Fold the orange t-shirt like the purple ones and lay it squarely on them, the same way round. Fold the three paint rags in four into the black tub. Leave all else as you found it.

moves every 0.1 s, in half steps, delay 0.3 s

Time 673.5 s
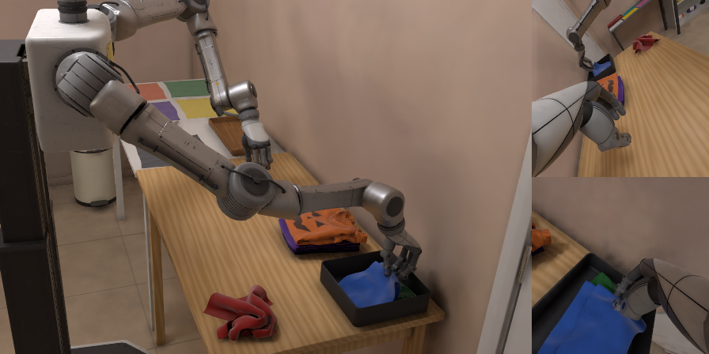C526 R590721573480598492591521535000t518545633i525560634m507561635r489557632e495649539 L499702682500600500451500587035t514475634i525423635m506424635r488423631e442588743

R496508500511500474500t501515494
R496508500511500474500t501515494
R495508498509500479500t501515494
R495506498507500483500t501515494
R497502499505500488500t501515494
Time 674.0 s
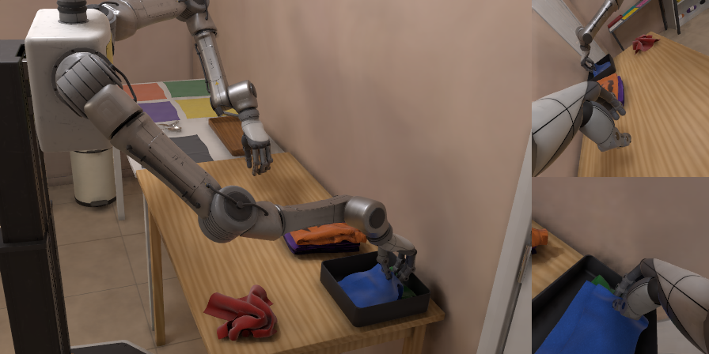C526 R591723573502600501593498536000t518545633i525560634m507562635r489557632e487658531 L499702682500600500451500587035t514475634i525423635m506424635r488423631e442588743

Rt501515494
R497498499t501515494
Rt501515494
R497498499t501515494
Rt501515494
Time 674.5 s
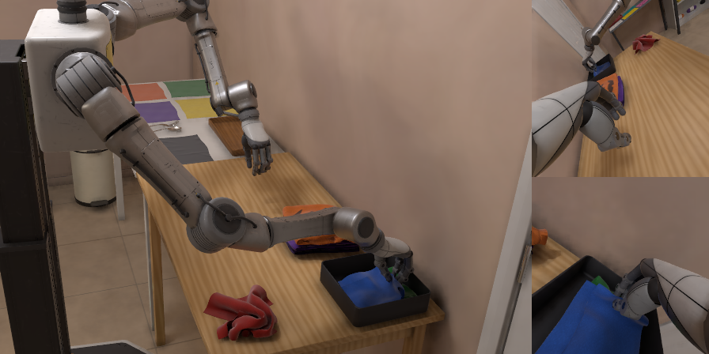C526 R591725573513599505593486535000t518545633i525560634m507562635r489557632e481663528 L499702682500600500451500587035t514475634i525423635m506424635r488423631e442588743

Rt501514494
Rt500508497i499495499m500497499r500503500
R497496499498500501500t499498500i500501500m500501500r500506500
R496494500499500503500t498491502i500505501m500504501r500509500
R495492498499500503500i500504501m500503501r500505500
R495492498499500503500t498491501i500506501m500505500r500506500
R495492498498500505500t500497500i500502500m500501500r500502500
R495490498498500505500t499496500i500504500m500504500r500504500
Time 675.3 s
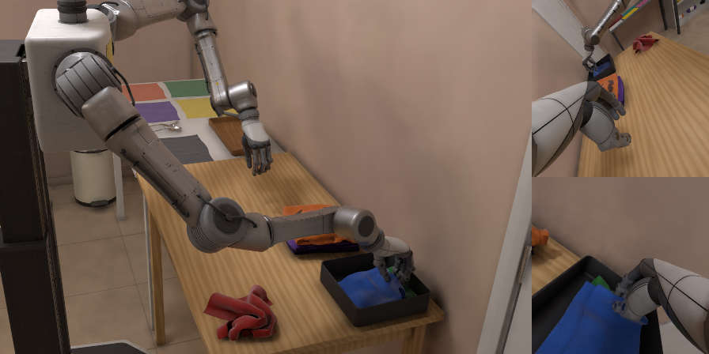C526 R590724573512599504593487535008t517539634i525563635m507564635r489564632e481663528 L499702682500600500451500587035t514475634i525423635m506424635r488423631e442588743

R494490497497500506500t500499500i500501500m500501500r500501500
R494490497497500506500t499496500i500504500m500504500r500504500
R494488497498500508500t500499500i500501500m500501500r500501500e518482499
R494486497498500508500t499496500i500504500m500504500r500504500
R495486498498500508500t500499500i500501500m500501500r500501500
